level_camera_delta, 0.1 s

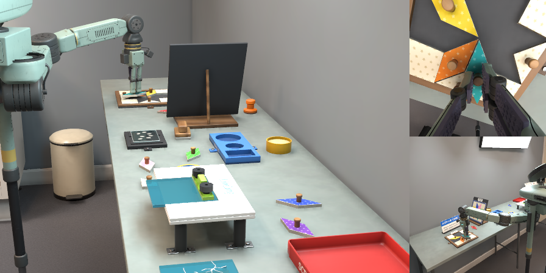R -269 537 2320, 0 100 0, 57 0 -82, 12. Base. Camera 589, 0 30 95, 100 -1 0

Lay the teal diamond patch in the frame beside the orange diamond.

R500502500500500500488
